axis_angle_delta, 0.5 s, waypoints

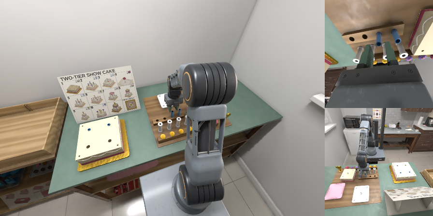R 468 -80 117, -1 1 -100, -2 -100 -1, 32. Base. Camera 14 141 683, 63 -21 -75, -32 -95 0

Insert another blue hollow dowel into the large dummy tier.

position: 0.1 0.1 -2.8; rotation: -0.44 -0.87 -0.24 0.1
